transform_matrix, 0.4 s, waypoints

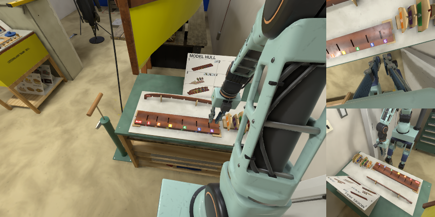R 416 -43 198, 0 1 -100, 1 -100 -1, 18. Base. Head 9 52. Camera -5 147 772, 61 10 -78, 15 -99 0
matrix: 1.000 0.005 0.000 0.416 0.005 -1.000 0.005 -0.043 0.000 -0.005 -1.000 0.198; gripper: 0.018
base: 0.000 0.000 0.000
head: 0.154 0.900

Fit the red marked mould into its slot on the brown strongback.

matrix: 1.000 0.004 0.004 0.480 0.004 -1.000 -0.001 -0.195 0.004 0.001 -1.000 0.176
head: 0.154 0.898
